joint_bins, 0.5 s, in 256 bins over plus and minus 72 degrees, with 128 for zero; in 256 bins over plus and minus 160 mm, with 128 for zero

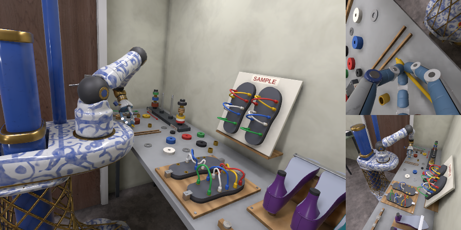R joints -35 62 44 95 -55 91 1, 305 279 46, 14 -68 -72, -15 70 -69, 2, tips 0 -7 147, 9 4 149, -9 4 149. Torso joints 536. Base. Camera -50 -770 451, 50 82 -29, 86 -50 9

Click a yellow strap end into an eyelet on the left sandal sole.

163 95 144 151 144 116 121 58 128 150 113 103 113 102 153 113 102 128 128 128 128
